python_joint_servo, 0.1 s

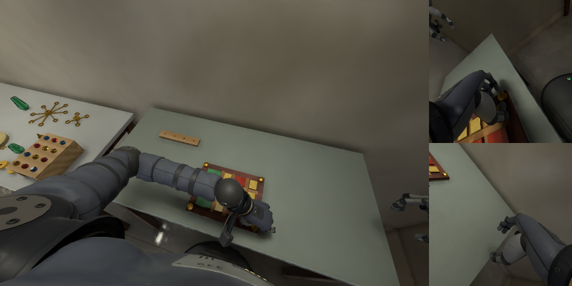R joints 74 111 -93 123 -88 35 168, 358 -443 164, 0 0 -100, 94 35 0, 54, tips 15 12 124, 24 81 126, 6 81 126, -10 40 66, -21 39 59. L joints 45 24 -90 119 42 -57 4, 266 -76 23, 0 -1 -100, 1 100 -1, 17, tips 17 -24 107, 17 -69 108, 6 -44 67, -10 -42 58, -22 -41 53. Torso joints 780. Base. Camera 121 21 634, 58 17 -80, 28 -96 0
right.servo_j([1.293, 1.937, -1.623, 2.152, -1.529, 0.616, 2.933])
right.gripper.move(0.054)
right.move_thumb(0.015, 0.012, 0.124)
right.move_index(0.024, 0.081, 0.126)
right.move_middle(0.006, 0.081, 0.126)
right.move_ring(-0.010, 0.040, 0.066)
right.move_little(-0.021, 0.039, 0.059)
left.servo_j([0.781, 0.414, -1.572, 2.082, 0.735, -0.989, 0.076])
left.gripper.move(0.017)
left.move_thumb(0.017, -0.024, 0.107)
left.move_index(0.017, -0.069, 0.108)
left.move_middle(0.006, -0.044, 0.067)
left.move_ring(-0.010, -0.042, 0.058)
left.move_little(-0.022, -0.041, 0.053)
torso.move(0.780)
base.move(0.000, 0.000, 0.000)

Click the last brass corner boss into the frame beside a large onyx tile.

right.move_middle(0.006, 0.082, 0.126)
right.move_little(-0.022, 0.039, 0.059)
left.servo_j([0.782, 0.414, -1.571, 2.084, 0.736, -0.992, 0.077])
left.gripper.move(0.019)
left.move_thumb(0.016, -0.023, 0.107)
left.move_index(0.017, -0.070, 0.107)
left.move_middle(0.006, -0.044, 0.073)
left.move_ring(-0.010, -0.039, 0.062)
left.move_little(-0.021, -0.039, 0.056)
